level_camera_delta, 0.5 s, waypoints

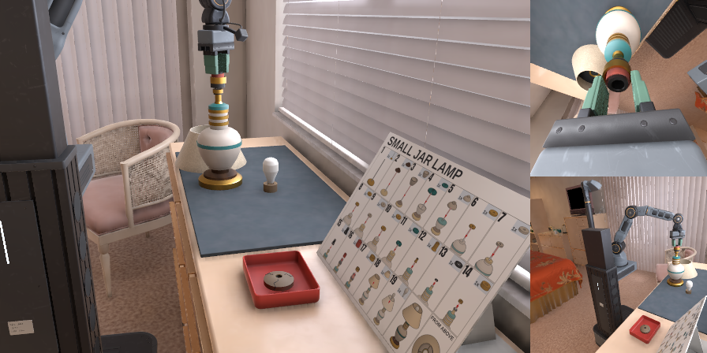R -133 152 1343, 0 100 0, -54 0 -84, 36. Base. Camera 498, 0 33 94, 100 0 0

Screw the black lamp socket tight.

R500500500500401500483
